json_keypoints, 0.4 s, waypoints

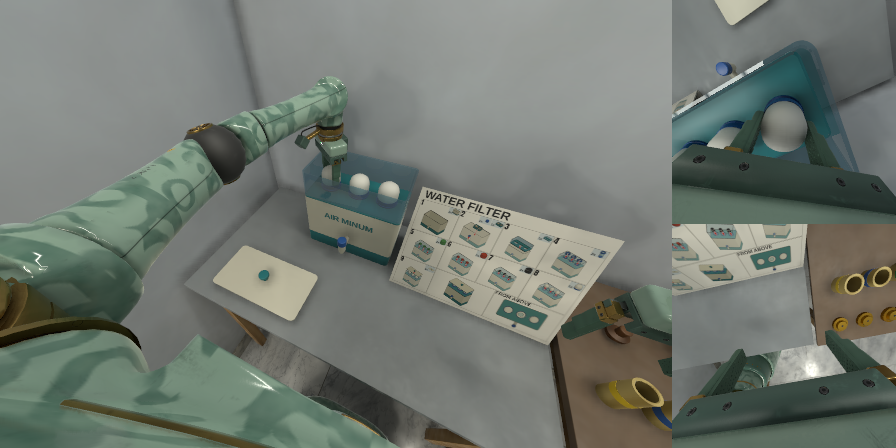R 384 -318 271, 0 0 -100, 0 -100 0, 110. L 635 269 244, 0 0 -100, 66 75 0, 56. Base. Head 24 48. Camera 134 31 640, 61 27 -74, 41 -91 0
{"right": {"points": [383.7, -318.3, 390.7, 383.8, -253.3, 270.7, 383.7, -383.3, 270.6]}, "left": {"points": [634.2, 269.5, 363.8, 659.7, 297.5, 243.8, 609.6, 240.8, 243.8]}, "base": [0.0, 0.0, 0.000], "head": [0.417, 0.837]}

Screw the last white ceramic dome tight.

{"right": {"points": [385.0, -317.7, 390.3, 384.8, -252.8, 270.3, 384.8, -382.8, 270.3]}, "left": {"points": [634.3, 270.3, 361.2, 664.9, 303.8, 241.2, 604.6, 236.1, 241.3]}, "base": [-0.1, 0.0, 0.000]}
